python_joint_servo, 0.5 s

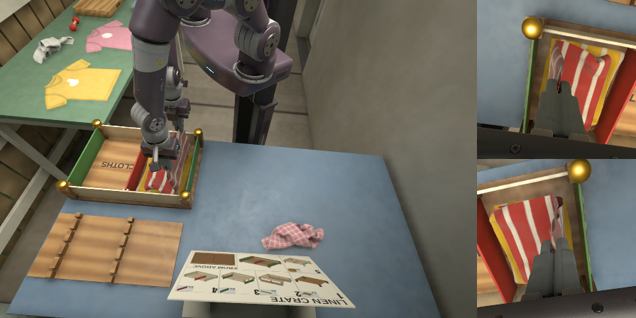R joints -49 61 -17 118 -1 18 0, 315 105 1013, 0 -1 -100, -77 64 0, 5. L joints 8 35 29 98 1 18 -138, 424 241 1021, 0 0 -100, 77 -64 0, 3. Torso joints 897. Base. Camera 491 663 1644, -37 -42 -83, -81 58 6
right.servo_j([-0.861, 1.072, -0.297, 2.066, -0.013, 0.308, -0.004])
right.gripper.move(0.005)
left.servo_j([0.142, 0.603, 0.501, 1.715, 0.010, 0.322, -2.416])
left.gripper.move(0.003)
torso.move(0.897)
base.move(0.000, 0.000, 0.000)

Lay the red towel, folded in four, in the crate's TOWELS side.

right.servo_j([-0.927, 1.135, -0.272, 2.029, -0.006, 0.254, 0.056])
right.gripper.move(0.000)
left.servo_j([0.195, 0.635, 0.552, 1.730, 0.003, 0.222, -2.463])
left.gripper.move(0.000)
